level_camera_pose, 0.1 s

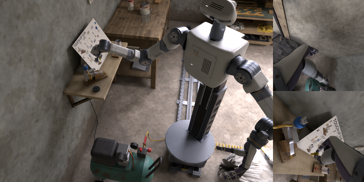R -320 1031 1297, 14 90 41, -91 -4 41, 0, tips 15 36 124, 16 57 126, 7 45 62, -10 43 56, -22 42 51. L 328 863 374, -88 47 10, -15 -46 87, 96, tips 15 12 123, 21 -106 124, 4 -106 125, -13 -107 122, -28 -104 102. Base. Camera 1215, -3 74 67, 100 3 0
R420758574514590541409496541000t500500500i500500500m500500500r500500500l500500500 L582716343412547510485454587096t500500500i500500500m500500500r500500500l500500500 B500500500

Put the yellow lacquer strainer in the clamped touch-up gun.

R415758560508590542403496526000t503511496i502490497r500499501
